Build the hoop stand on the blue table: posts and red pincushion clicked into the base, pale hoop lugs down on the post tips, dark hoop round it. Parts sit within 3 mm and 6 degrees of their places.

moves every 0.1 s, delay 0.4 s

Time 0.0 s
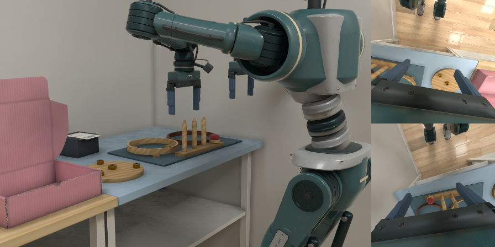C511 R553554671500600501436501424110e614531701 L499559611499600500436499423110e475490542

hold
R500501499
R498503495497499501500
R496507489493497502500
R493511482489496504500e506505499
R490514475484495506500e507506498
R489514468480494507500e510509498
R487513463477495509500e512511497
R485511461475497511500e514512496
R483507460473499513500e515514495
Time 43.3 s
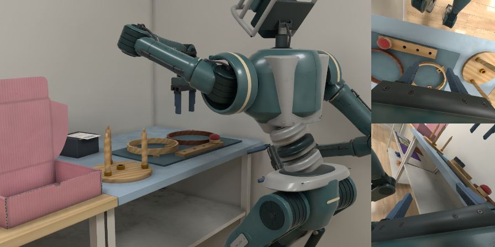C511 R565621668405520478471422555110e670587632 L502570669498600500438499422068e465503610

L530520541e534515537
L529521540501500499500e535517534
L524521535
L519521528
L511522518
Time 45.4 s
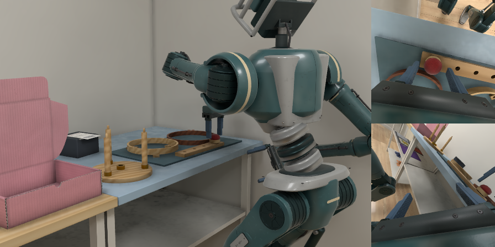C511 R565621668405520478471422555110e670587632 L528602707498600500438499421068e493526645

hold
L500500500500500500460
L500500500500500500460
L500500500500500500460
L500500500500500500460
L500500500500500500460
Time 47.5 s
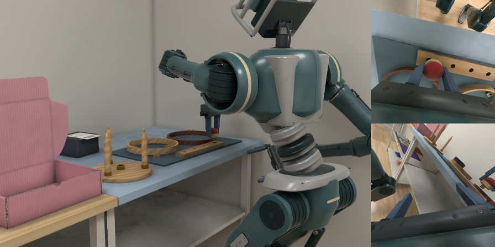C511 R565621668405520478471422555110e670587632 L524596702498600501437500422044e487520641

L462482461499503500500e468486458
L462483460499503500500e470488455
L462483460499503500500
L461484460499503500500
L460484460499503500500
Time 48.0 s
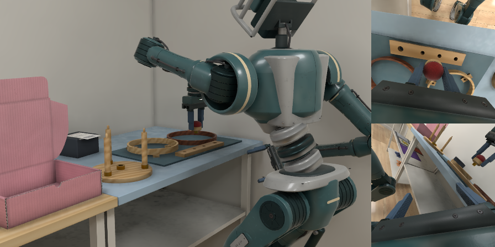C511 R565621668405520478471422555110e670587632 L505586681499600501433500426044e468510620

L461484460499503500500
L461485461499504500500e488499447
L461485460499504501500
L461486460499503501500
L460486459499503500500
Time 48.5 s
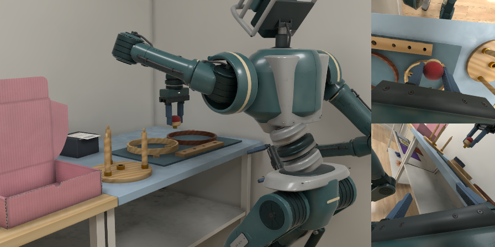C511 R565621668405520478471422555110e670587632 L486577660499600501429500430044e456508593

L460487459499503500500
L460487459499503500500e503512452
L460488459499503500500e506513456
L461490461499503501500e507516461
L466493465500503501500e507517469
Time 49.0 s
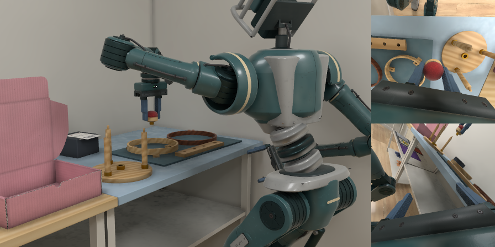C511 R565621668405520478471422555110e670587632 L466569638500600501424500435044e453513564

L472497471e507513475
L481506481499501500500e504510486
L489513490
L495511496
hold
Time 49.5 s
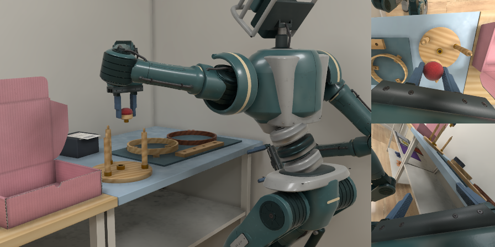C511 R565621668405520478471422555110e670587632 L448565618500600501421500439044e458521544

hold
hold
L501512500
L502526499
L501539499
L500544499
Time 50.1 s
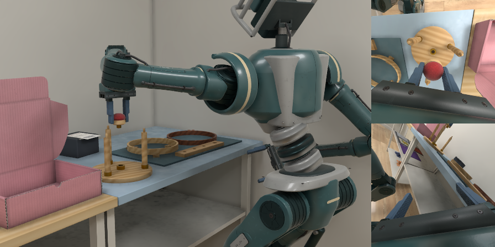C511 R565621668405520478471422555110e670587632 L445569616500600500421500439044e458523543

L500543500
L500536500
L500530500
L500521500
L500512500
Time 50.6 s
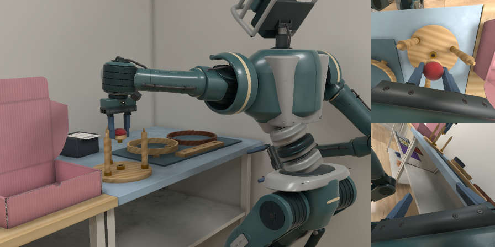C511 R565621668405520478471422555110e670587632 L446586615500600500421500439044e458527542

hold
hold
hold
hold
L501503500500500501500
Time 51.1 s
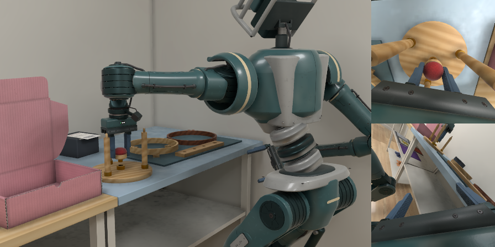C511 R565621668405520478471422555110e670587632 L446598615500600500421500439044e457529543

L501506501
L500507500
L500506500
L500506500
L500505500
L500503500
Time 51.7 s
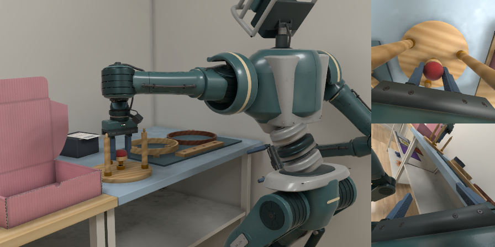C511 R565621668405520478471422555110e670587632 L446600615499600500421499439044e457529543

hold
hold
L500504500
L500509500
L500512500
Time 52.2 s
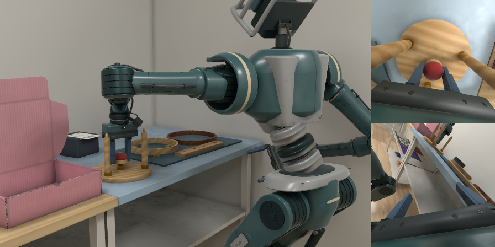C511 R565621668405520478471422555110e670587632 L446602615499600500421499439044e457529544

L500513500
L500514499
L501511499
L501502499
L501494499
L501492500
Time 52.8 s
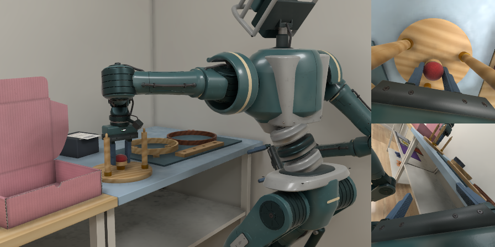C511 R565621668405520478471422555110e670587632 L446604616498600500421499439045e457530544

hold
hold
hold
hold
L500498500
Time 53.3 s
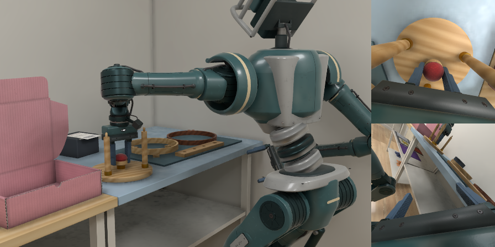C511 R565621668405520478471422555110e670587632 L446603615499600500421499439044e457530544

L500502500
L500505500
L500504500
L500500500
L500500500501500500500
hold
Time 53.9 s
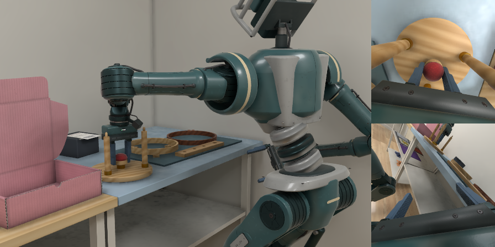C511 R565621668405520478471422555110e670587632 L446604615499600500421499439044e457530544

hold
L500500500500500500514
hold
hold
hold
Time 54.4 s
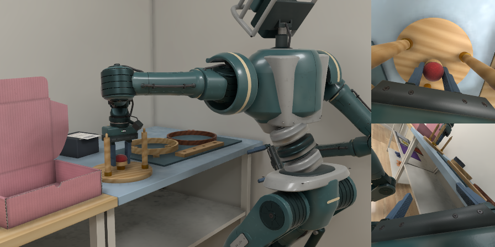C511 R565621668405520478471422555110e670587632 L446604615498600500421499439044e457530544

hold
hold
L501486501
L502472504500499500500
L504466513500496500500
L508469524500494500500
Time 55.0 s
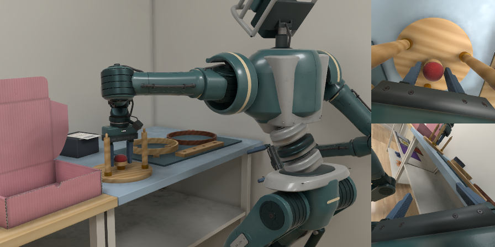C511 R565621668405520478471422555110e670587632 L446604616498600500421499439058e457530544

L512474537500493500500e490481534
L515480546500493499500e489479545
L517485551500492499500e491481552
L519490553500492500500e495484554
L519493553501492500500e499487554
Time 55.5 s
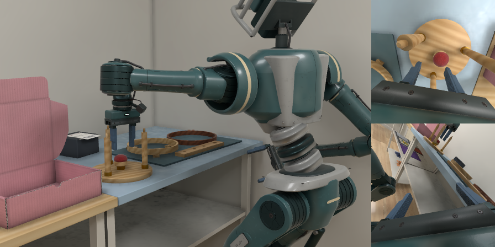C511 R565621668405520478471422555110e670587632 L449589625498600500426499433058e454525551

L518495554501492500500e503489554
L518498554501492500500
L519500554500492500500
L519501554500492500500
L518502554501492500500
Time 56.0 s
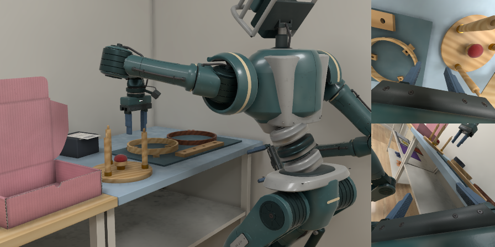C511 R565621668405520478471422555110e670587632 L458583653498600500437499423058e452516580

L517503553501492500500
L518505553501492500500
L518507553501492500500
L517509553501492500500
L515511547501493500500
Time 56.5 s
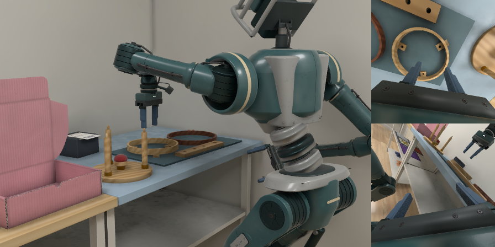C511 R565621668405520478471422555110e670587632 L466584683498600500449499414058e459517610

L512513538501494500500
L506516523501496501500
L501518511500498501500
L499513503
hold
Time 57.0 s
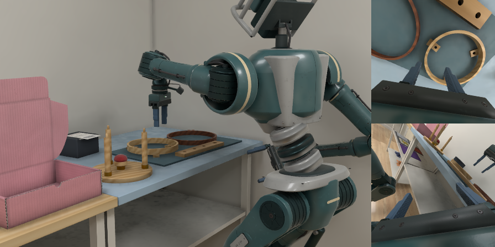C511 R565621668405520478471422555110e670587632 L475589708499600500461500408058e477525634

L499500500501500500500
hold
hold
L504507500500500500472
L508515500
